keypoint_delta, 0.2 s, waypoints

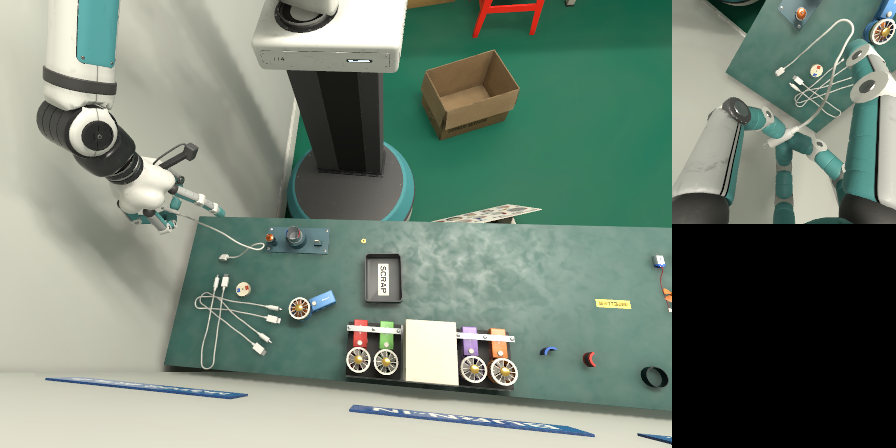R -397 593 287, -3 100 -6, -33 -7 -94, 8, tips 0 -12 133, 89 -29 145, 7 10 133, -7 10 132, -90 -29 145. Base. Camera 1681, -12 92 38, 99 13 0

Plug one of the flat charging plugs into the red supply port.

R507459502489499488503500502t500505496i500500500m497495497r503496497l500500500 B500500500
